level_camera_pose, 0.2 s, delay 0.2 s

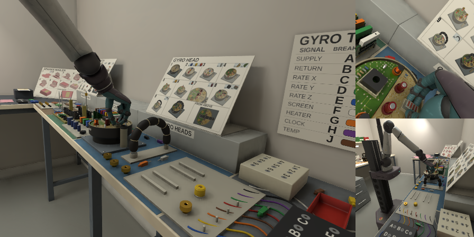R -217 187 734, 0 100 0, 70 0 72, 11, tips 15 33 124, 24 59 125, 7 58 124, -10 41 59, -21 40 54. Base. Camera 1081, 1 21 98, 100 -7 0
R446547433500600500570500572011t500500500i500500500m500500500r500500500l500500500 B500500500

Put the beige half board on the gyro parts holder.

R446544434500600500570500572000t500507498i500497499m499497499r500501498l500501498
